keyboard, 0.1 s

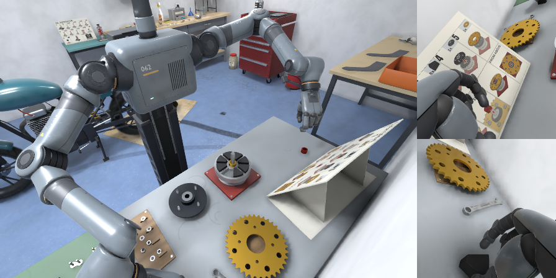R -127 628 120, 3 100 0, 99 -3 -16, 23, tips 17 20 123, 26 74 125, 6 44 74, -13 40 66. L 339 485 608, -1 100 0, 3 0 100, 21, tips 17 -20 108, 26 -72 109, 6 -44 75, -13 -40 66. Base. Camera 668, -4 66 75, 100 6 0

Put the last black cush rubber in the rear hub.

R> f4 middle 0 0 1 ring 0 0 1
